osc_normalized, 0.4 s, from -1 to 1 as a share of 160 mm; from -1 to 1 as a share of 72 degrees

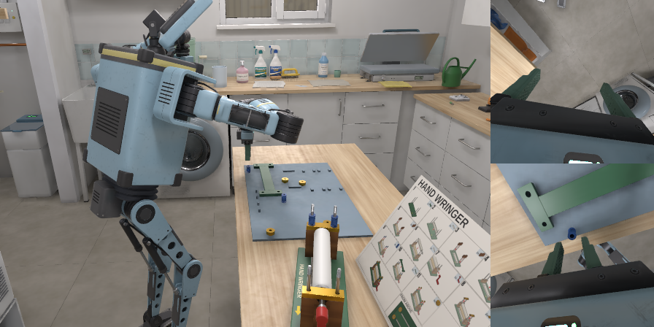R 361 -179 83, 0 0 -100, -72 -69 0, 34. L 388 304 335, 0 1 -100, 0 100 1, 110. Base. Camera -684 -1320 689, 62 69 -38, 74 -67 -1

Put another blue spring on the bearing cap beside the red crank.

[0.002, -0.004, -0.032, -0.002, 0.002, 0.008, 0.39, 0.000, 0.000, 0.000, 0.000, 0.000, 0.000, -1.00, 0.000, 0.000, 0.000]
